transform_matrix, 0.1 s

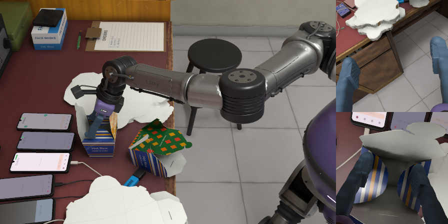R 520 -618 893, 30 -30 -91, -72 -69 0, 53. L 404 90 1075, 30 -83 -48, -94 -35 2, 100. Camera 955 88 1696, -53 -51 -68, -70 71 2
right matrix: 0.628 -0.720 0.296 0.520 -0.653 -0.694 -0.303 -0.618 0.424 -0.003 -0.906 0.893; gripper: 0.053
left matrix: 0.180 -0.937 0.300 0.404 -0.442 -0.349 -0.826 0.090 0.879 0.016 -0.477 1.075; gripper: 0.100

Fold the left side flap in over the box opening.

right matrix: 0.629 -0.719 0.296 0.520 -0.652 -0.695 -0.303 -0.618 0.423 -0.002 -0.906 0.891
